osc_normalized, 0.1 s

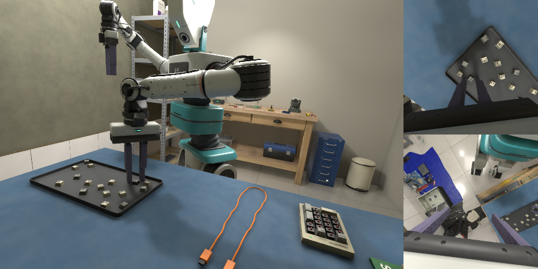R 395 -180 325, 0 0 -100, 0 100 0, 128. L 400 301 23, 0 0 -100, 100 1 0, 26. Camera 536 881 316, -51 -83 -25, -86 51 8

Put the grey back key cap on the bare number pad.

[0.000, 0.000, 0.000, 0.000, 0.000, 0.000, -1.00, 0.000, 0.000, 0.000, 0.000, 0.000, 0.000, 1.00]
